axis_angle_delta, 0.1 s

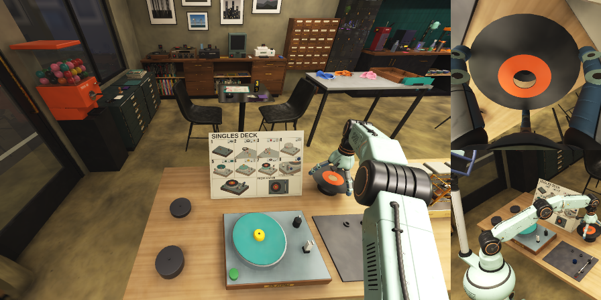R 597 -313 83, 0 0 -100, 99 17 0, 142, tips 0 -95 139, 80 46 140, -80 46 140. Base. Camera 60 205 681, 79 -5 -61, -6 -100 0

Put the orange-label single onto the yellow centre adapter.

position: -2.1 1.8 2.6; rotation: 0.46 0.88 0.12 0.2; thumb: 0.0 0.5 0.3; index: -0.8 -0.4 0.4; middle: 0.7 -0.4 0.3
base: 0.0 0.0 0.0
